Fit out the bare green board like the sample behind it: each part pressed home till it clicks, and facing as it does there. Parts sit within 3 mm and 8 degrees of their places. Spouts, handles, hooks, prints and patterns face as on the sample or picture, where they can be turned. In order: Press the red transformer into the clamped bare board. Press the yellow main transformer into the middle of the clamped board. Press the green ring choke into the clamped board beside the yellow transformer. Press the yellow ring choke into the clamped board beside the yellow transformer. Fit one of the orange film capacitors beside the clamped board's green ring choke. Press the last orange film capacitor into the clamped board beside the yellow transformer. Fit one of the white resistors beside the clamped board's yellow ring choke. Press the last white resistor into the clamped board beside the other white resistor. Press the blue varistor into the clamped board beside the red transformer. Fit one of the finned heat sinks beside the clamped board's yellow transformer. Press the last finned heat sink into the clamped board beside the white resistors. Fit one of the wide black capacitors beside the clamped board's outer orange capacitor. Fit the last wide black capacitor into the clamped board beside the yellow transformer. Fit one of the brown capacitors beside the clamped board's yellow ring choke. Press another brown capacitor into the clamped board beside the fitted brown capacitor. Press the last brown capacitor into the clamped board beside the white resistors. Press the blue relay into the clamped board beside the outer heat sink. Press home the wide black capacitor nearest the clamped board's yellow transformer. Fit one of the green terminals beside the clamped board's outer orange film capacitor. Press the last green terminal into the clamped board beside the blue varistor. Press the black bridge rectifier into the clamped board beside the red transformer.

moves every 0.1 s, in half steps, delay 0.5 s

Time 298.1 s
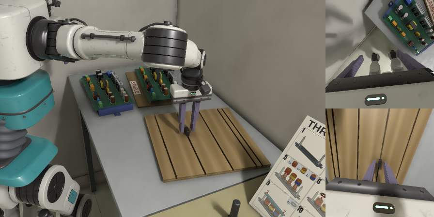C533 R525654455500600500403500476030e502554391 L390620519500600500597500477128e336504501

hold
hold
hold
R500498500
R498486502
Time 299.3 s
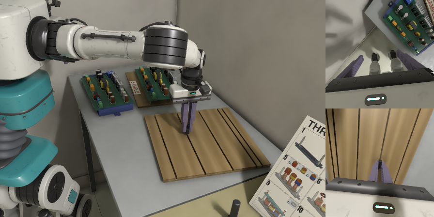C533 R524653455500600500404500473011e502554391 L390620519500600500597500477128e336504501

R416500556500416502500
R416500556500416502500
R416500556500416500500
R416502556500416502500
R416502556500416502500
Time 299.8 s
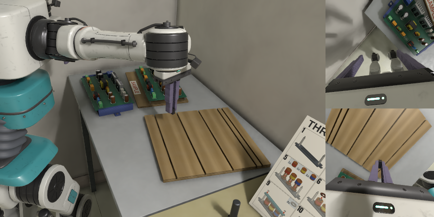C533 R506640467501600500440500420011e505556396 L390620519500600500597501477128e336504501

R418500555500416502500
R418500555500416500500
R416500556500416500500
R416500556502416502500e489540615
R416500556502416502500e480530613
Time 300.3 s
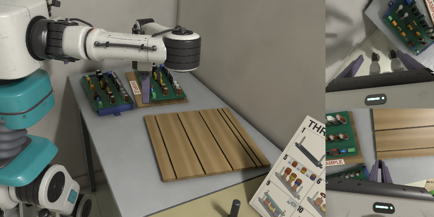C533 R483640483500600500516500401011e514567417 L390620519500600500597501477128e336504501

R418500555500416502500e470526613
R418500555500416502500
R418500555502418502500
R419502551502422500500
R432508544500432500500
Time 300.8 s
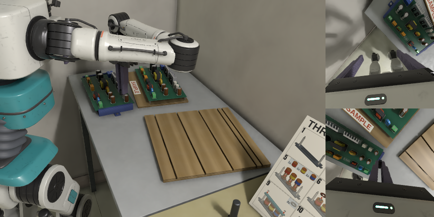C533 R460640498500600500583500444011e513579449 L390620519499600500597501477128e336504501

R447518537500444502500
R465530524502462502500
R480536513502480502500
R491532504500492502500
R498524502
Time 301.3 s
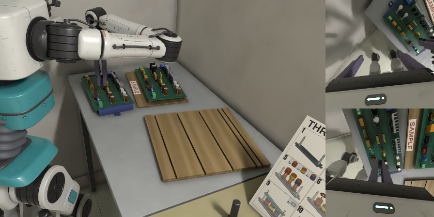C533 R440640511500600500599500511011e503584472 L390620519499600500597501477128e336504501

R500516500500500500500
R500508500
R500502500
hold
hold
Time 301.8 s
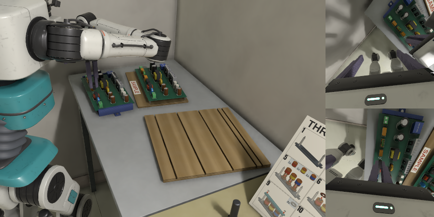C533 R431648517499600500591500541011e496588480 L390620519500600500597501477128e336504501

R500506500
R500512500
R500514500
R500512500
R500508500
hold
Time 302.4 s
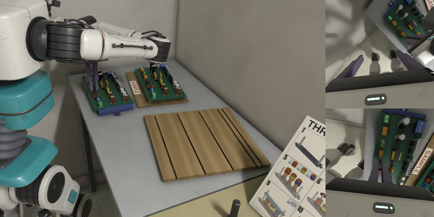C533 R431650517500600500591500541011e496589479 L390620519500600500597500477128e336504501

hold
hold
R502506498
R502512498
R502518498
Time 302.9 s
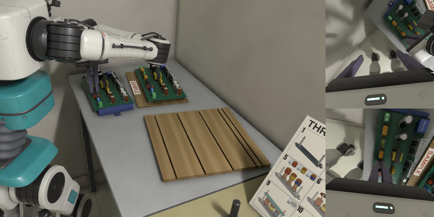C533 R431653517500600500591500541011e496590479 L390620519500600500597500477128e336504501

R502524498
R502530498
R502536498
hold
hold
R502520498
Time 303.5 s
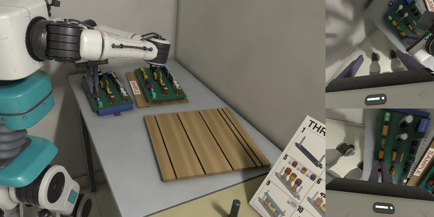C533 R431653517500600500591500541011e496590479 L390620519500600500597500477128e336504501

R500506500498500500513
R500504500
R500502500
R500502500500500500500
hold
hold
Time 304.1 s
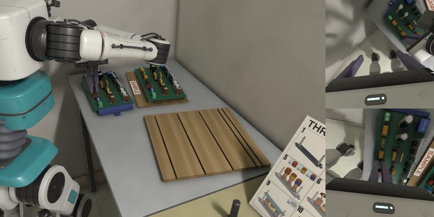C533 R431653517500600500591500541011e496590479 L390620519499600500597501477128e336505501

hold
R500492500
R500480500
R500460500
R502442500500500500540
R509432496500500500540
